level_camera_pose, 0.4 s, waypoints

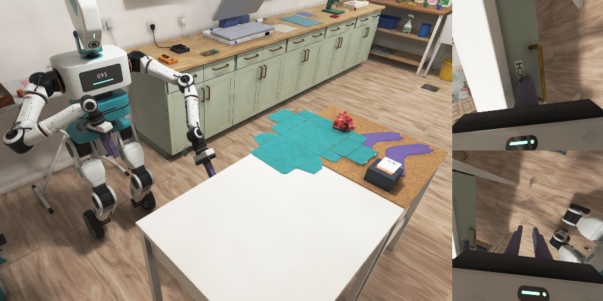R -490 877 1159, 23 97 -3, -78 20 59, 28. L -14 1020 1129, 43 71 -55, -51 70 50, 0. Base. Camera 1099, 2 59 81, 100 -3 0
R377719540523597497422520559028 L496755532543571445449570550000 B500500500

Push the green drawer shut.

R378719540523597497422520559028 L496755532543571444449570550000
